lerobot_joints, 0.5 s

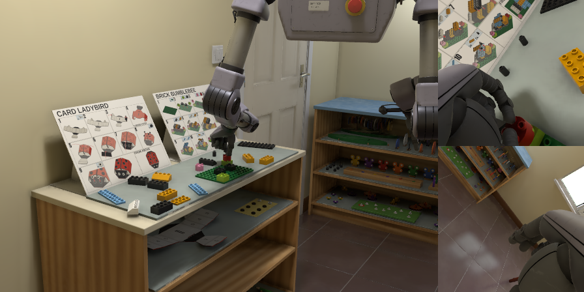R joints -19 6 125 158 68 -166, 377 -258 970, 3 -31 -95, 96 -24 11, 96, tips 15 -12 123, 26 105 124, 5 106 125, -16 106 122, -40 102 103. L joints -19 14 92 -19 -49 60, 349 424 852, 1 0 -100, -74 -67 -1, 0, tips 16 -36 105, 22 -56 106, 5 -44 71, -11 -40 64, -27 -38 56. Torso joints 635. Base. Camera -1349 -169 1361, 91 33 -25, 35 -94 1
{"right_j1.pos": -19.1, "right_j2.pos": 5.6, "right_j3.pos": 124.6, "right_j4.pos": 157.8, "right_j5.pos": 68.1, "right_j6.pos": -166.0, "right_grip.pos": 100, "right_thumb_x.pos": 15.0, "right_thumb_y.pos": -12.1, "right_thumb_z.pos": 123.1, "right_index_x.pos": 25.9, "right_index_y.pos": 105.4, "right_index_z.pos": 124.4, "right_middle_x.pos": 5.0, "right_middle_y.pos": 106.3, "right_middle_z.pos": 125.3, "right_ring_x.pos": -16.1, "right_ring_y.pos": 106.2, "right_ring_z.pos": 121.7, "right_little_x.pos": -39.7, "right_little_y.pos": 102.0, "right_little_z.pos": 103.2, "left_j1.pos": -18.6, "left_j2.pos": 14.0, "left_j3.pos": 91.8, "left_j4.pos": -19.2, "left_j5.pos": -48.9, "left_j6.pos": 59.6, "left_grip.pos": 0, "left_thumb_x.pos": 15.9, "left_thumb_y.pos": -35.8, "left_thumb_z.pos": 105.1, "left_index_x.pos": 21.8, "left_index_y.pos": -56.4, "left_index_z.pos": 106.3, "left_middle_x.pos": 5.0, "left_middle_y.pos": -43.6, "left_middle_z.pos": 71.4, "left_ring_x.pos": -11.4, "left_ring_y.pos": -40.2, "left_ring_z.pos": 63.5, "left_little_x.pos": -27.1, "left_little_y.pos": -37.8, "left_little_z.pos": 56.5, "t1.pos": 635.1, "forward.pos": 0.0, "left.pos": 0.0, "turn_left.pos": 0.0}

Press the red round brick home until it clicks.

{"right_j1.pos": -19.1, "right_j2.pos": 5.6, "right_j3.pos": 124.7, "right_j4.pos": 157.8, "right_j5.pos": 68.2, "right_j6.pos": -166.0, "right_grip.pos": 100, "right_thumb_x.pos": 15.0, "right_thumb_y.pos": -12.0, "right_thumb_z.pos": 123.1, "right_index_x.pos": 25.9, "right_index_y.pos": 105.4, "right_index_z.pos": 124.4, "right_middle_x.pos": 5.0, "right_middle_y.pos": 106.3, "right_middle_z.pos": 125.3, "right_ring_x.pos": -16.1, "right_ring_y.pos": 106.2, "right_ring_z.pos": 121.8, "right_little_x.pos": -39.7, "right_little_y.pos": 102.0, "right_little_z.pos": 103.2, "left_j1.pos": -18.8, "left_j2.pos": 14.7, "left_j3.pos": 93.7, "left_j4.pos": -18.0, "left_j5.pos": -50.6, "left_j6.pos": 59.0, "left_grip.pos": 6, "left_thumb_x.pos": 15.0, "left_thumb_y.pos": -31.6, "left_thumb_z.pos": 108.2, "left_index_x.pos": 21.8, "left_index_y.pos": -61.4, "left_index_z.pos": 109.5, "left_middle_x.pos": 5.0, "left_middle_y.pos": -43.6, "left_middle_z.pos": 74.1, "left_ring_x.pos": -11.4, "left_ring_y.pos": -40.1, "left_ring_z.pos": 66.3, "left_little_x.pos": -27.2, "left_little_y.pos": -37.8, "left_little_z.pos": 59.7, "t1.pos": 634.8, "forward.pos": 0.0, "left.pos": 0.0, "turn_left.pos": 0.0}
